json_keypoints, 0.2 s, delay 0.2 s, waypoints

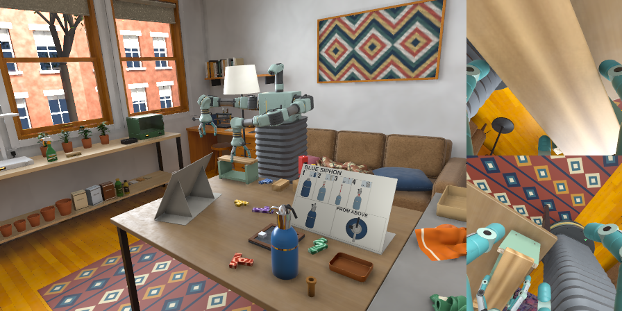R 419 -391 298, 2 1 -100, -100 5 -2, 100, tips 0 -58 147, 51 29 146, -51 29 146. L 418 -121 146, 0 0 -100, 100 -4 0, 135, tips 0 75 146, 65 -38 147, -66 -38 146. Base. Camera 2078 1041 705, -78 -57 -26, -57 82 -7
{"right": {"points": [416.4, -391.9, 418.2, 479.5, -394.4, 299.7, 359.2, -388.1, 296.8], "thumb": [0.0, -58.0, 146.6], "index": [50.6, 29.0, 146.4], "middle": [-50.6, 29.3, 146.4]}, "left": {"points": [418.1, -121.3, 266.3, 495.4, -124.7, 146.1, 340.3, -118.2, 146.4], "thumb": [0.0, 75.5, 146.5], "index": [65.4, -37.9, 146.7], "middle": [-65.9, -37.5, 146.4]}, "base": [0.0, 0.0, 0.000]}

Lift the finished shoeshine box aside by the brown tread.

{"right": {"points": [416.4, -391.7, 418.2, 479.6, -394.2, 299.7, 359.2, -387.9, 296.8], "thumb": [0.0, -58.5, 146.5], "index": [50.2, 28.9, 146.4], "middle": [-50.7, 29.5, 146.7]}, "left": {"points": [418.6, -121.8, 263.1, 491.1, -124.6, 142.8, 345.0, -118.6, 143.5], "thumb": [0.0, 70.5, 146.5], "index": [61.4, -35.9, 146.7], "middle": [-60.9, -35.5, 146.4]}, "base": [0.0, 0.2, 0.000]}
